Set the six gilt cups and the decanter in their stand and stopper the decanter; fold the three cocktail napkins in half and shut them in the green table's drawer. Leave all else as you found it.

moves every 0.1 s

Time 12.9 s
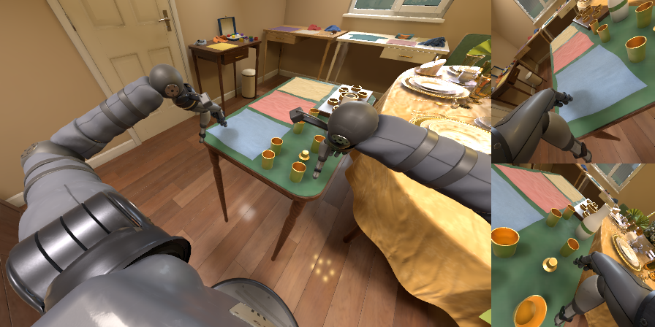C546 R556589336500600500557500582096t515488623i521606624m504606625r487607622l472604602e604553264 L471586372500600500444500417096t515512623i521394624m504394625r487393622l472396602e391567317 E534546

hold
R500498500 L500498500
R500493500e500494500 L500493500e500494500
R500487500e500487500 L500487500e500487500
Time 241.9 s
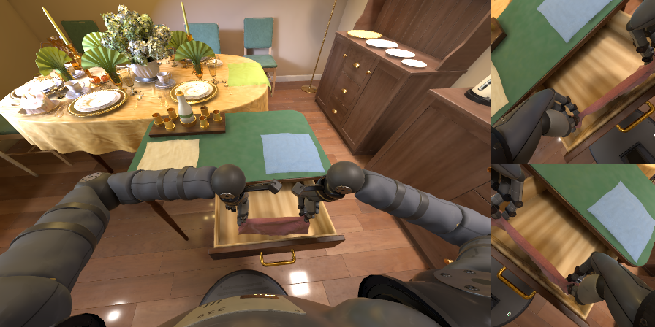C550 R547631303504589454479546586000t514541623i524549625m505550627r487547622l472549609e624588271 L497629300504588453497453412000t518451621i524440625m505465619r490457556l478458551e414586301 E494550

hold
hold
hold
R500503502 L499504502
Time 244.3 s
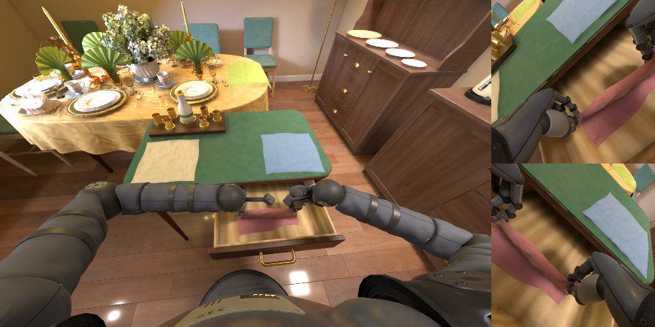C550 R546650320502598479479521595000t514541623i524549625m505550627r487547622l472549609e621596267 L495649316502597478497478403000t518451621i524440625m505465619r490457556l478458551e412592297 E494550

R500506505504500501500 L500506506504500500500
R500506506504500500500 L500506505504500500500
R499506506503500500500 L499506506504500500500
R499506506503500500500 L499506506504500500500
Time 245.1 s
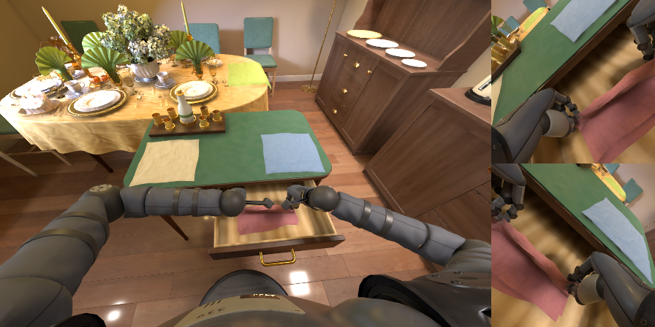C550 R545656326500599490478510597000t514540623i524549625m505550627r487547622l472549609e620598265 L495655322501599488498488401000t518450621i524440625m505465619r490457556l478458551e413593297 E494550

R499506506503500500500 L499506506504500500500
R499506506503500500500 L499506505504500500500
R500506506504500500500 L499506506504500501500
R500506506504500501500 L499506506504500501500
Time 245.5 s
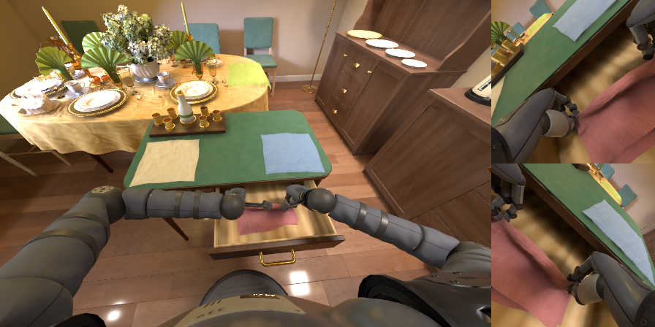C550 R545659329500600495478505598000t514540623i524549625m505550627r487547622l472549609e619600264 L494658325500600494498494400000t518450621i524440625m505465619r490457556l478458551e414595296 E494550

R499506506504500501500 L499506506503500500500
R499505505503500500500 L499505506503500500500
R500505504503500500500 L499504505503500500500
R500503503 L500503502502500500500
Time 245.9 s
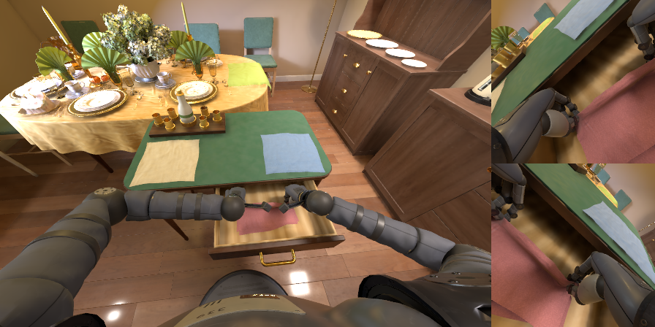C550 R545662331500600500478500598000t514540623i524549625m505550627r487547622l472549609e618602263 L494660328500600499497499400000t518450621i524440625m505465619r490457556l478458551e414596295 E494550

hold
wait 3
Rt503519492i496487494m500492495r500502500l500502501 Lt500486492i498511496m500498500l500500501
Rt502507497i498499499m499502498r500509501l498508501 Lt499500498i499504498m501486504r500500503
Rt501492500i498511500m499511498r499516500l499516501 Lt498517502i500496500m502473506r500504506l501501504
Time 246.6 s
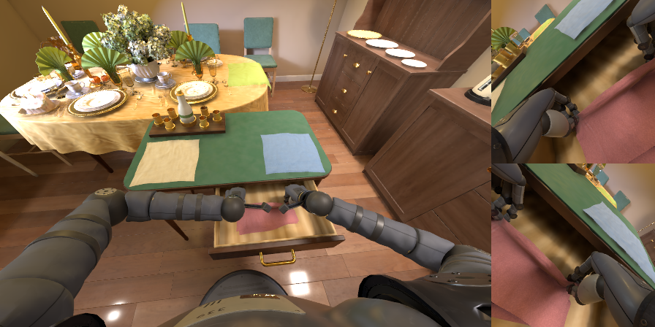C550 R545662332500600501478499598000t514540623i524550625m505551626r487550622l472552609e618602263 L494661328500600500498500400000t517451621i524440625m505462619r490457557l478458551e414596295 E494550

Rt501486501i498514500m499515499r500519501l501517500 Lt498522504i500493501m502471507r500503508l501502505
Rt502484502i498518499m500515499r500511499 Lt497525504i500492501m501479505
Rt500491501i499511500m500508500r501505499l501506499 Lt498512502i500496501m500491501r500500504
Rt500498500i500504500m500502500 Lt500503500i500499500l500500502
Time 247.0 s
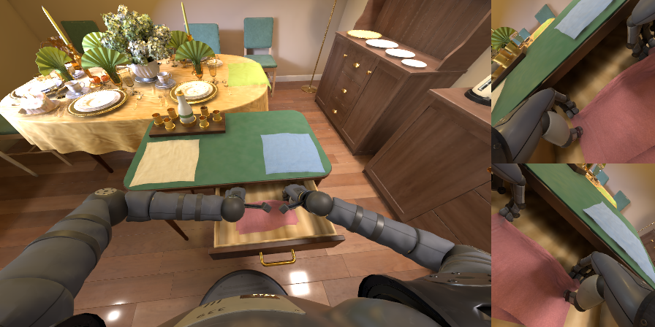C550 R545662332500600501478499598026t515526624i521567625m504567625r487566621l472568609e618602263 L494661328500600500498500400026t515474624i524433626m507434626r490460565l479460556e414596295 E494550

Rr500501500l500501500 Lt500499500
Ri500499500 Ll500500502
hold
Rt500502500i500499500r500495500l500495500
Rt501507499i500497499m500499500 Ll500501501
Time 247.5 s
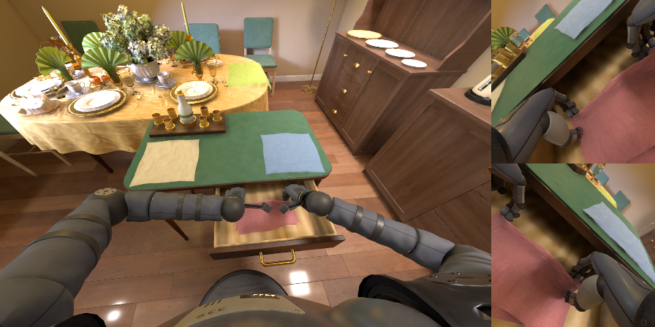C550 R545662332500600501478499598024t515528624i521566625m504567625r487565621l472567609e618602263 L494661328500600500498500400026t515473624i524433625m506433625r490460566l478460559e414596295 E494550

Rt501511498i500495499m500498500
Ri500495499m500497499
Rt500504499i500497500r500499500l500498500
Rt500499500m500499500r500498500l500497500
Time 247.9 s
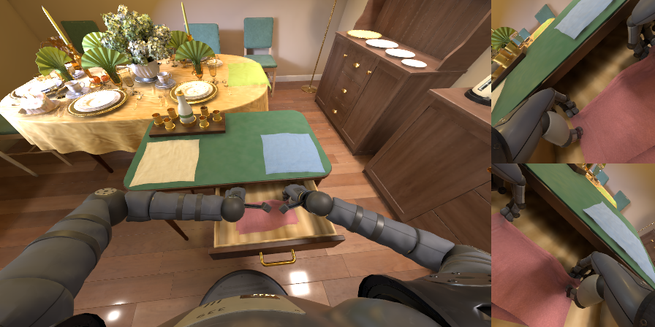C550 R545662332500600501478499598011t516537622i521561624m504564624r487562621l472564609e618602263 L494661328500600500498500400026t515473624i524433625m506433625r490460566l478461560e414596295 E494550

R500498500t499497501i500501500 L500498500
R500494500t499496502i500501501r500498500 L500495499
R500491500 L500492499
R500490499t500492502i500505501m500503501r500507500l501507500 L500490498
